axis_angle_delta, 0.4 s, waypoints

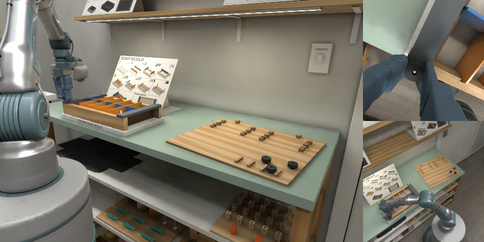R 499 297 100, 0 0 -100, -7 -100 0, 25. Base. Camera -398 -600 359, 89 34 -30, 35 -94 1

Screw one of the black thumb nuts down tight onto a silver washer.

position: -0.8 0.2 0.1; rotation: 0.00 0.00 -1.00 35.7; gripper: 0.0
